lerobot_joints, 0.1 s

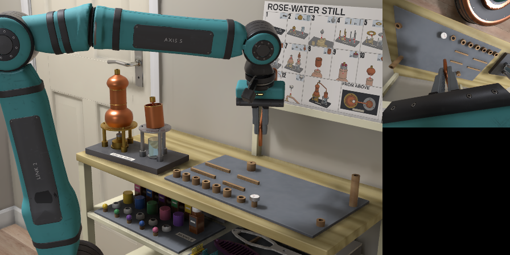R joints 34 -15 111 13 79 -77, 474 -214 199, 20 14 -97, -65 76 -2, 8. Camera -443 -1133 598, 58 76 -29, 80 -61 0
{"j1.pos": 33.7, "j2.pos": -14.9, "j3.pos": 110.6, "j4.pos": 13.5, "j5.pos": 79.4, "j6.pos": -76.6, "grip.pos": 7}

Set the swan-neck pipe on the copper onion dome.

{"j1.pos": 27.7, "j2.pos": -17.2, "j3.pos": 110.6, "j4.pos": 13.5, "j5.pos": 84.0, "j6.pos": -81.2, "grip.pos": 0}
